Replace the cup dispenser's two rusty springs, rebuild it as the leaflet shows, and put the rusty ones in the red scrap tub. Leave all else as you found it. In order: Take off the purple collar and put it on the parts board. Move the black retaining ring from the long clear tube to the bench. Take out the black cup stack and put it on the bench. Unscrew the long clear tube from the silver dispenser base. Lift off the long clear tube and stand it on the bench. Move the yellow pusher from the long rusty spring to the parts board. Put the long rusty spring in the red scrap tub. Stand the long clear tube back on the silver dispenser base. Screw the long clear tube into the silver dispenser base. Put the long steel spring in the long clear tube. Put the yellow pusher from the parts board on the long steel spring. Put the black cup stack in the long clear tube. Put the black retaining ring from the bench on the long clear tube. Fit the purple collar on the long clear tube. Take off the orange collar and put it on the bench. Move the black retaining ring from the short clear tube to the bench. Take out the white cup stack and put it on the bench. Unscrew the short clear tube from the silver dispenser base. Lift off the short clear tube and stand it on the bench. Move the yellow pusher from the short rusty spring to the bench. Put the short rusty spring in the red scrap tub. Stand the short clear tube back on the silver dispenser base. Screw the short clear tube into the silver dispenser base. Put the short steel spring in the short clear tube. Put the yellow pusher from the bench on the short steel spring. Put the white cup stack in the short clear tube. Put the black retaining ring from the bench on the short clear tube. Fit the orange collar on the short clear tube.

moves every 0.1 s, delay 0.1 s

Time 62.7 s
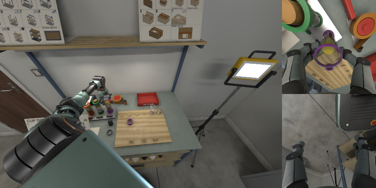C544 R556765193512599509421504562126t500425646i512574647m488574647e535630173 L418664399500600500560500580050t500534645i512467646m488467646e408597320 E535543

L501499498500550500500i500499500
L501498498501554500500
L500498498501555500500m500499500
L500499498500555500500
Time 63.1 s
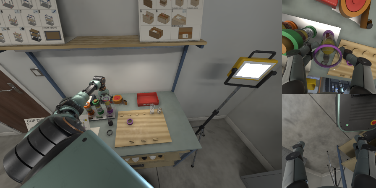C544 R556765193512599509421504562126t500425646i512574647m488574647e535630173 L418664399500600500598500519052t500535645i512466646m488466646e408597320 E535543

L501499498500555500500
L501499498500556500500
L500498498500557500500
L500498498500555500500
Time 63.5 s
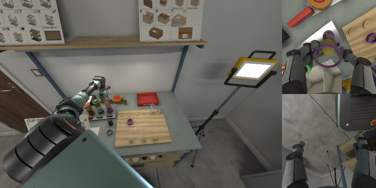C544 R556765193512599509421504562126t500425646i512574647m488574647e535630173 L418664398500600500581500441052t500535645i512466646m488466646e407597320 E535543

L500499498500555500500
L500499498500555500500
L500499498501556500500
L500499499501555500500
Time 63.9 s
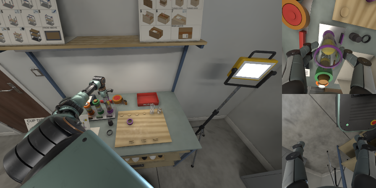C544 R556765193512599509421504562126t500425646i512574647m488574647e535630173 L418664398500600500513500401052t500535645i512466646m488466646e407597320 E535543

L500499499500555500500
L501498499500556500500
L500498499500555501500
L500499499500555501500
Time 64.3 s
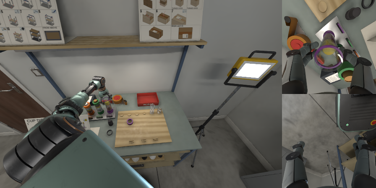C544 R556765193512599509421504562126t500425646i512574647m488574647e535630173 L417664398500600500437500422052t500535645i512466646m488466646e407597320 E535543

L500499498500556500500
L500499499500556500500
L500498499500554500500
L501499499500545500500
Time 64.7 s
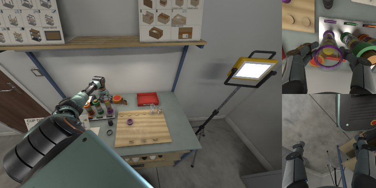C544 R556765193512599509421504562126t500425646i512574647m488574647e535630173 L417665399500600500400500493052t500535645i512466646m488466646e407597320 E535543

L500499499500533500500
L500499499500522500500
L501498499500513500500
L501498499500506500500
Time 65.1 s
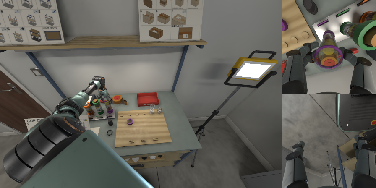C544 R556765193512599509421504562126t500425646i512574647m488574647e535630173 L417665399500600500407500536052t500535645i512466646m488466646e408597320 E535543

hold
hold
L501498498501498500500t500497500i500504500m500504500
L501498498501496500500t500489500i500512500m500512500
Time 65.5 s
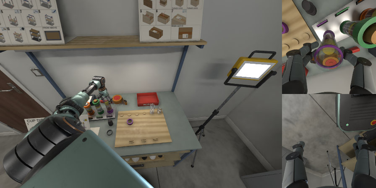C544 R556765193512599509421504562126t500425646i512574647m488574647e535630173 L417665399500600500408500539052t500535645i512466646m488466646e408597320 E535543

L500498499500495500500t500492501i500507501m500508501
L500499499500495500500t500496500i500502500m500502500
L500499499500493500500t500487496i500508497m500508497
L501499498500490500500t500478492i500516495m500515495
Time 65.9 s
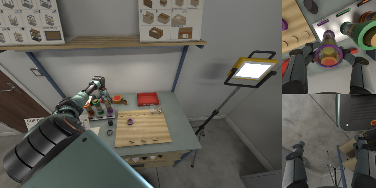C544 R556765193512599509421504562126t500425646i512574647m488574647e535630173 L417664399500600500405500533044t500532646i512470647m488470647e407597320 E535543

L501499498500483500500t500478492i500517495m500517495
L501498498500475500500t500476492i500519495m500519495
L501497498500463500500
L501497498500455500500
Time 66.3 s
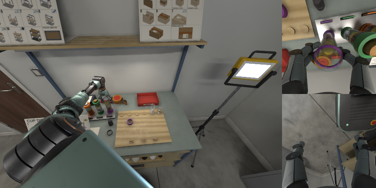C544 R556765193512599509421504562126t500425646i512574647m488574647e535630173 L417664398500600500400500503042t500530645i512471646m488471646e407596320 E535543

L501497498500452500500
L501496498500451500500
L501496498500450500500
L502496498500450500500
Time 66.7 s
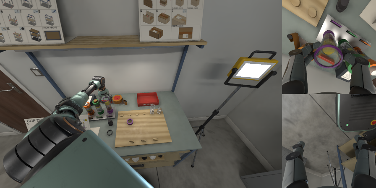C544 R557765193512599509421504562126t500425646i512574647m488574647e535630172 L417664398500600500423500437042t500530645i512471646m488471646e407596320 E535543

L502496498500451500500
L502495498500452500500
L501495498501460500500
L500497498500468501500
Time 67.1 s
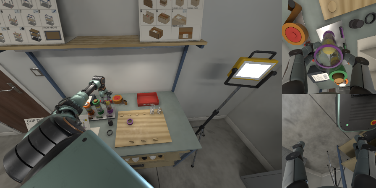C544 R556765193512599509421504562126t500425646i512574647m488574647e535630173 L418663398500600500482500402042t500530645i512471646m488471646e407596320 E535543

L500498499500478500500
L500499500500487500500
L500499499500494500500
L501498498500498500500
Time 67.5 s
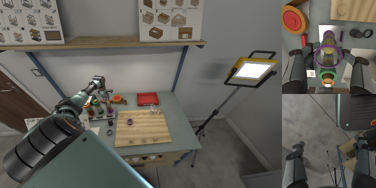C544 R556765193512599509421504562126t500425646i512574647m488574647e535630173 L418664398500600500510500401042t500530645i512471646m488471646e407596320 E535543

hold
hold
L500490498
L500482499
